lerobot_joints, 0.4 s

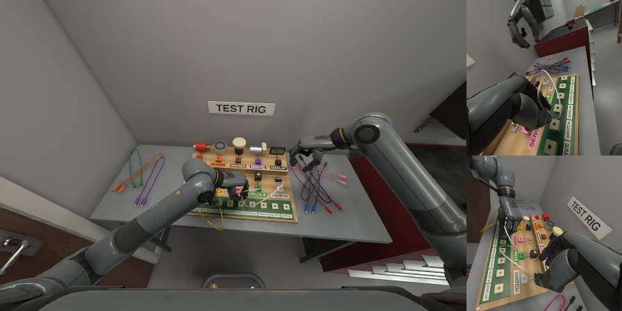R joints 7 56 1 125 86 -82 -10, 468 -238 205, -16 13 -98, 63 77 0, 27, tips 17 25 123, 26 69 125, 6 69 125, -13 40 66. L joints 13 33 -43 127 46 -64 5, 403 -30 95, -15 -22 -96, -52 85 -12, 3, tips 16 -36 123, 24 -57 126, 6 -54 125, -14 -43 56. Torso joints 749. Base. Head 0 49. Camera 129 0 641, 66 0 -75, 0 -100 0
{"right_j1.pos": 7.0, "right_j2.pos": 56.3, "right_j3.pos": 1.0, "right_j4.pos": 125.1, "right_j5.pos": 85.7, "right_j6.pos": -81.5, "right_j7.pos": -10.3, "right_grip.pos": 28, "right_thumb_x.pos": 17.2, "right_thumb_y.pos": 25.3, "right_thumb_z.pos": 123.4, "right_index_x.pos": 25.5, "right_index_y.pos": 68.8, "right_index_z.pos": 124.8, "right_middle_x.pos": 5.6, "right_middle_y.pos": 68.5, "right_middle_z.pos": 124.7, "right_ring_x.pos": -13.1, "right_ring_y.pos": 40.5, "right_ring_z.pos": 66.3, "left_j1.pos": 12.8, "left_j2.pos": 33.4, "left_j3.pos": -43.2, "left_j4.pos": 127.4, "left_j5.pos": 45.8, "left_j6.pos": -64.3, "left_j7.pos": 5.1, "left_grip.pos": 3, "left_thumb_x.pos": 16.2, "left_thumb_y.pos": -36.0, "left_thumb_z.pos": 123.4, "left_index_x.pos": 24.3, "left_index_y.pos": -56.7, "left_index_z.pos": 125.9, "left_middle_x.pos": 5.6, "left_middle_y.pos": -54.5, "left_middle_z.pos": 124.6, "left_ring_x.pos": -13.6, "left_ring_y.pos": -43.0, "left_ring_z.pos": 56.3, "t1.pos": 749.1, "forward.pos": 0.0, "left.pos": 0.0, "turn_left.pos": 0.0, "pan.pos": 0.0, "tilt.pos": 48.6}

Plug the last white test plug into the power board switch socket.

{"right_j1.pos": 7.0, "right_j2.pos": 56.2, "right_j3.pos": 0.9, "right_j4.pos": 125.0, "right_j5.pos": 85.7, "right_j6.pos": -81.5, "right_j7.pos": -10.4, "right_grip.pos": 28, "right_thumb_x.pos": 17.3, "right_thumb_y.pos": 25.4, "right_thumb_z.pos": 123.4, "right_index_x.pos": 25.7, "right_index_y.pos": 69.2, "right_index_z.pos": 124.8, "right_middle_x.pos": 5.6, "right_middle_y.pos": 68.1, "right_middle_z.pos": 125.1, "right_ring_x.pos": -13.3, "right_ring_y.pos": 40.5, "right_ring_z.pos": 66.5, "left_j1.pos": 11.3, "left_j2.pos": 32.9, "left_j3.pos": -45.2, "left_j4.pos": 123.6, "left_j5.pos": 44.5, "left_j6.pos": -60.4, "left_j7.pos": 2.4, "left_grip.pos": 0, "left_thumb_x.pos": 18.9, "left_thumb_y.pos": -53.2, "left_thumb_z.pos": 117.3, "left_index_x.pos": 23.3, "left_index_y.pos": -44.4, "left_index_z.pos": 121.6, "left_middle_x.pos": 5.6, "left_middle_y.pos": -46.5, "left_middle_z.pos": 120.6, "left_ring_x.pos": -13.4, "left_ring_y.pos": -43.1, "left_ring_z.pos": 56.3, "t1.pos": 749.2, "forward.pos": 0.0, "left.pos": 0.0, "turn_left.pos": 0.0, "pan.pos": 0.0, "tilt.pos": 48.6}
